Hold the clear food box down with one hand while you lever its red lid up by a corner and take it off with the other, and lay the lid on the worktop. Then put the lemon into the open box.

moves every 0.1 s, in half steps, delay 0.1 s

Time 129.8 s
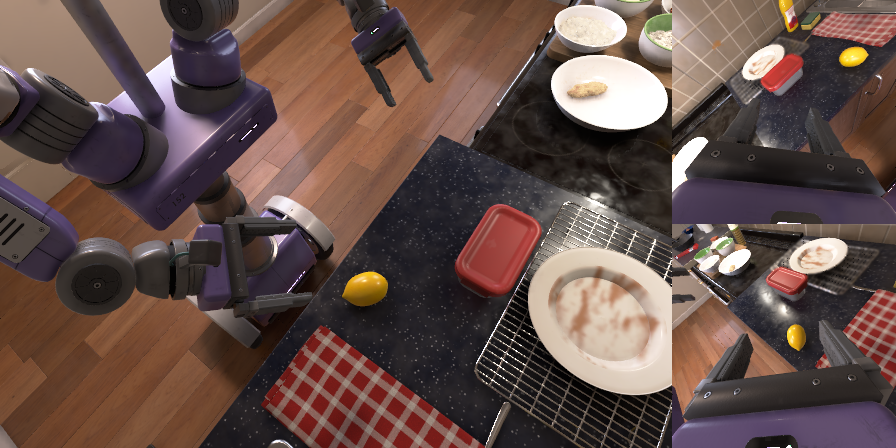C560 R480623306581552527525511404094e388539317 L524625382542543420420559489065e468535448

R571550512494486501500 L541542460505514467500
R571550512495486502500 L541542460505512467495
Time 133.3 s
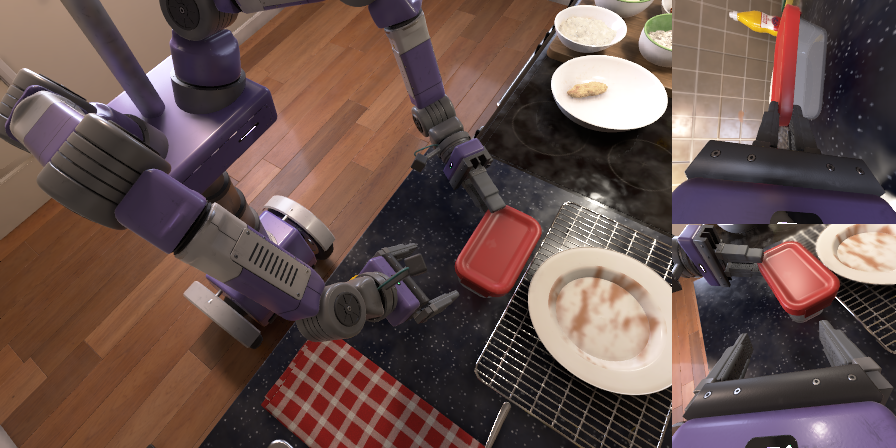C560 R526656313568559544555500416094e432578313 L559657342539517409493599516017e503584415

hold
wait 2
L502502504503502501500
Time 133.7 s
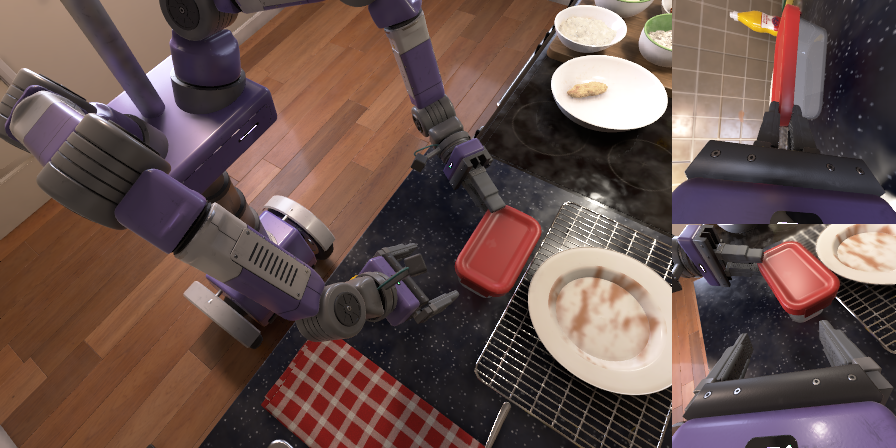C560 R526656313568559544555500416094e432578313 L559657342539517409493599515017e503584415

L503500507503506501500
L508496512501512502500
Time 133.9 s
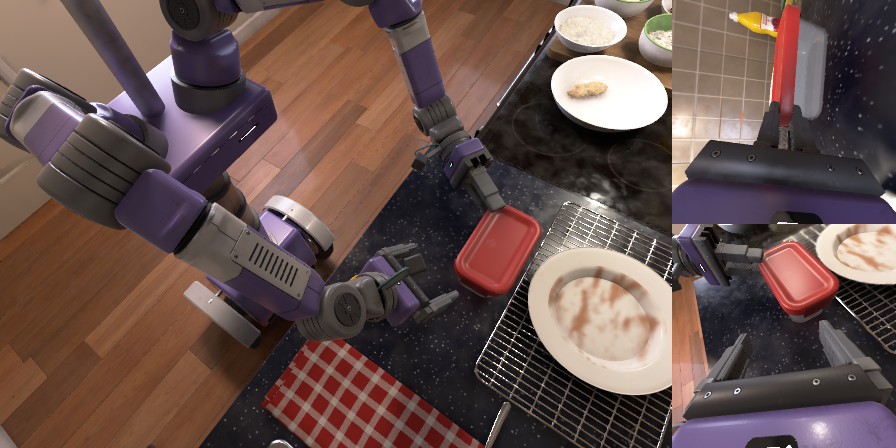C560 R526656313568559544555500416094e432578313 L559657342536517408494599516017e503584416

L510494517500516500500
L511494519500520500500
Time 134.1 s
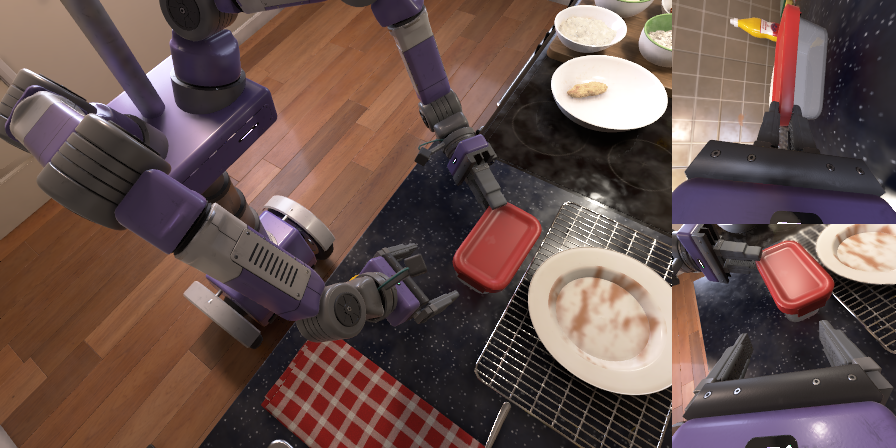C560 R526656313568559544555500416094e432578313 L560657344531517406495599516017e503585417

L513498518500522500500
L512502517500522500500
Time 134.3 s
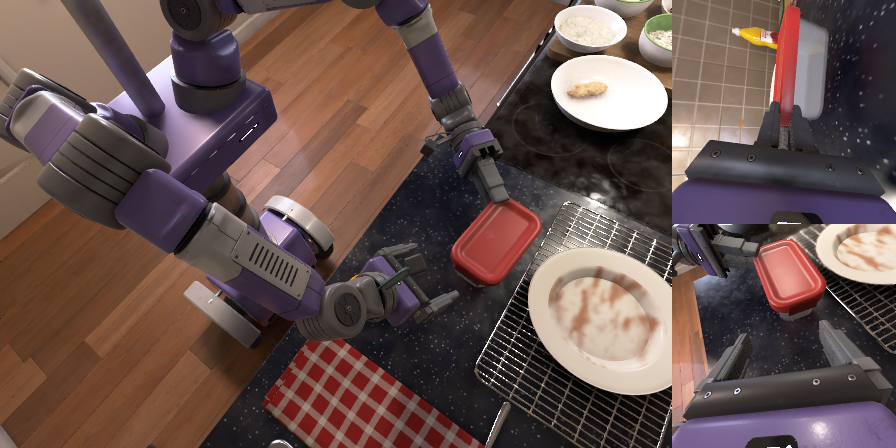C560 R526656313568559544555500416094e432578313 L562656346522517404496598517017e504588418

L509504516500520500500
L506506513500514500500
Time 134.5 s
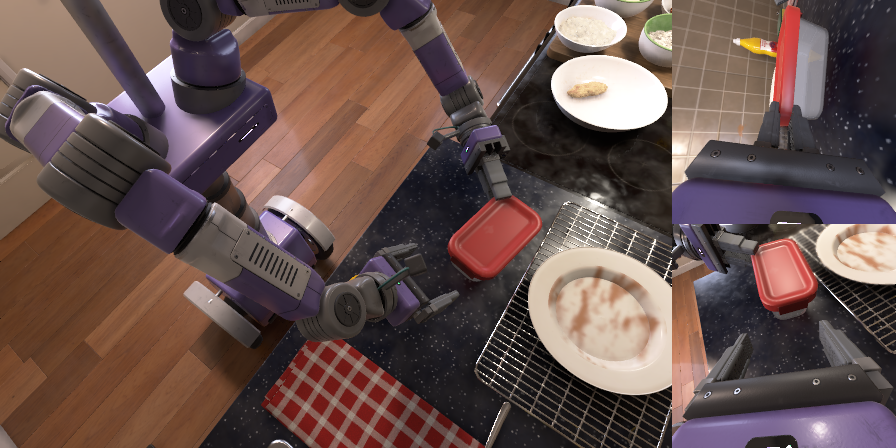C560 R526656313568559544555500416094e432578313 L563657348515517403497599516016e505592419

L503506507502508499500
L502506504
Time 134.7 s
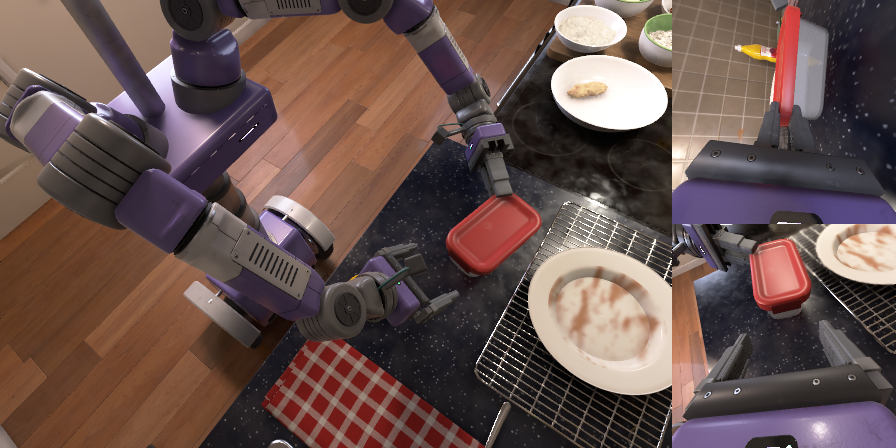C560 R526656313568559544555500416094e432578313 L563657349511516402498599516016e505594419

hold
hold
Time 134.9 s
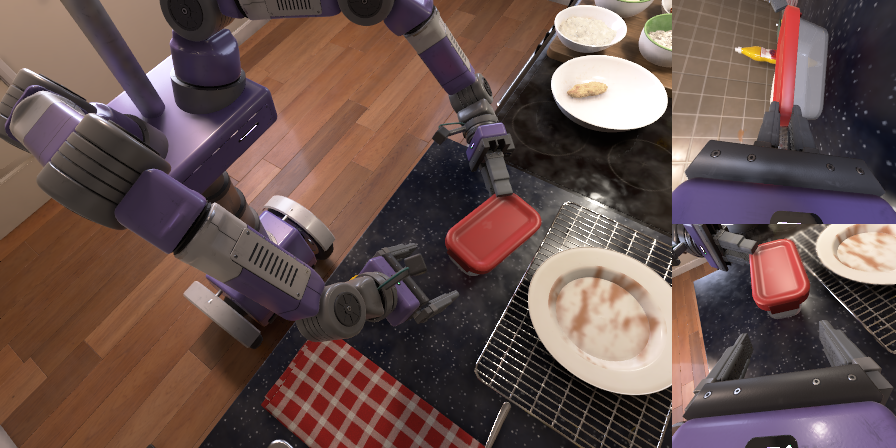C560 R526656313568559544555500416094e432578313 L563657349511516402498599516016e506595419

R508506503
R517512508501500497500
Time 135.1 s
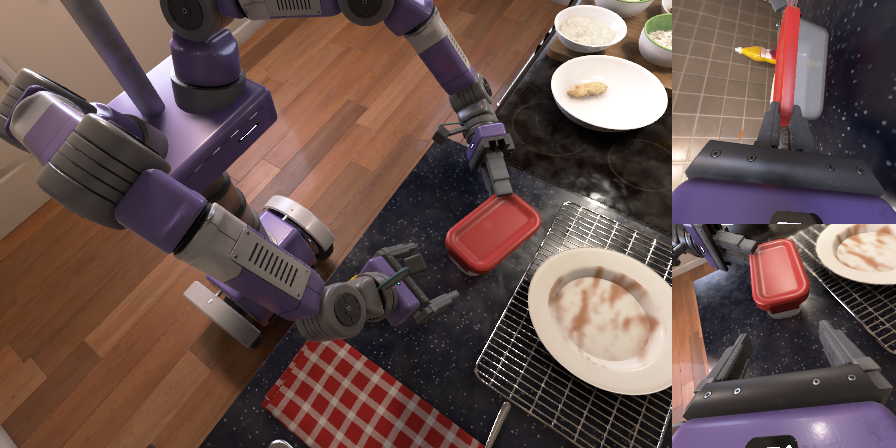C560 R527657313568559544555500416094e432578314 L563657349511516402499599516016e506595419

R527522516502500495500
R536530521504500494500
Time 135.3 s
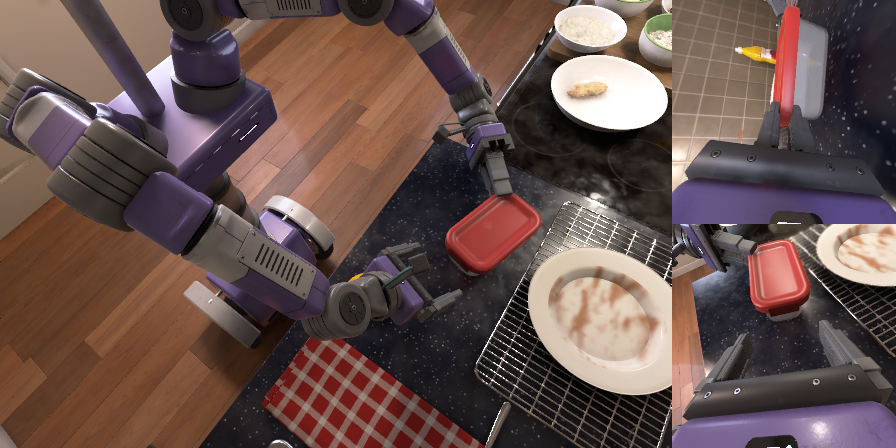C560 R530659315569557545555500416094e434581314 L563657349511516402499599516016e506595419

R539532524504498494500
R539530524504498494500
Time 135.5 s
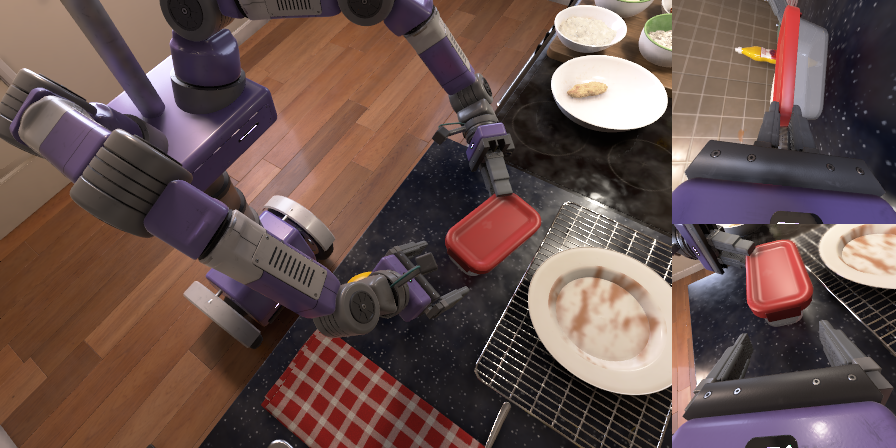C560 R534662318570555546555500417094e437587315 L563657349511516402499599516016e506595419

R538528522506500493500
R538524522505500491500
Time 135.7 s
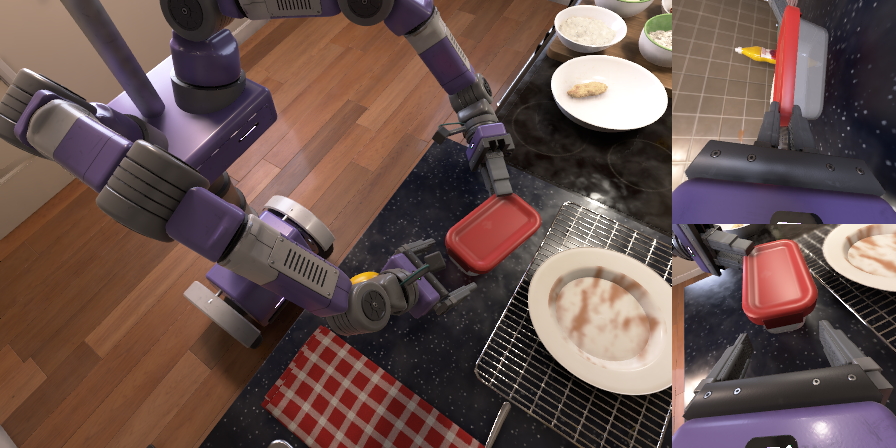C560 R538665320571552548556500417094e439593316 L563657349511516402499599516016e506595419

R537514523506500489500
R537506523508502488500
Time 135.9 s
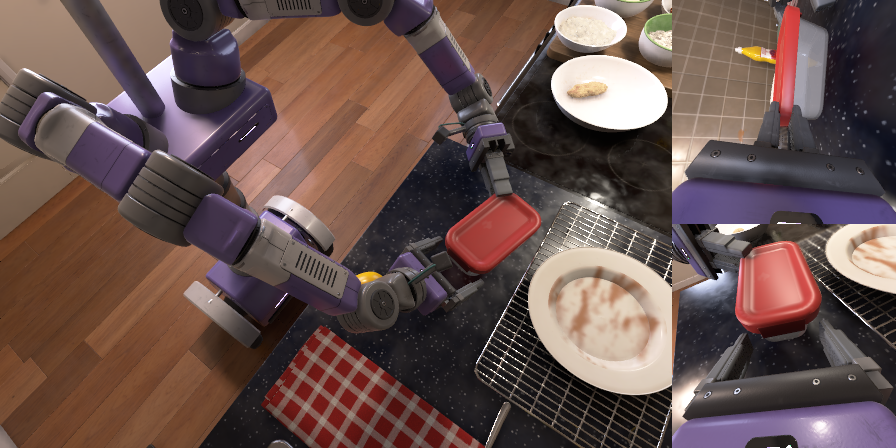C560 R541667322572549549556500417094e440597317 L563657349511516402499599516016e506595419

R533504520508502488500
R530502519507500490500
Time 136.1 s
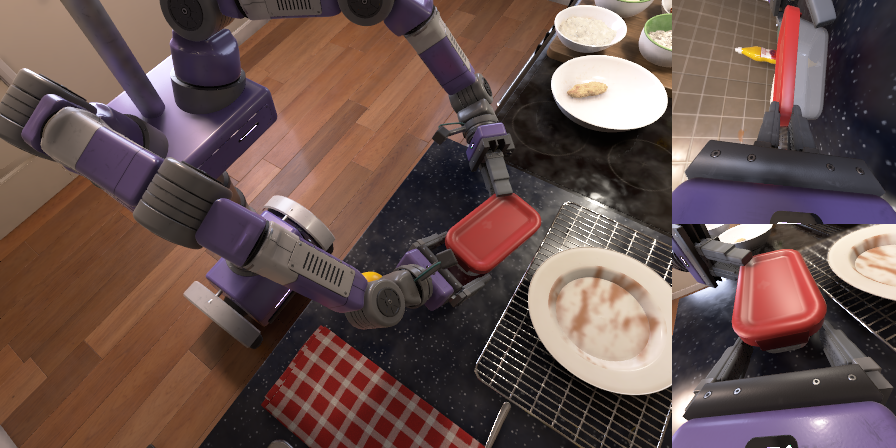C560 R546668326575543550555500417094e442604319 L563657349511516402499599516016e506595419

R522500514506500493500
R515500509
